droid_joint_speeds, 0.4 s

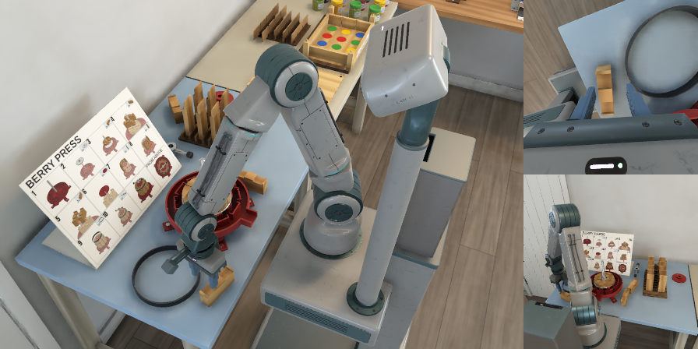R joints -22 16 29 133 -14 34 -14, 294 264 91, 1 0 -100, 97 -23 1, 48. Torso joints 456. Base. Camera -96 795 1146, 28 -62 -73, -91 -40 0

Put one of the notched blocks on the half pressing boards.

[-0.12, 0.09, -0.04, -0.01, -0.10, -0.07, 0.17, 0.57, 0.000, 0.000, 0.000, 0.000]
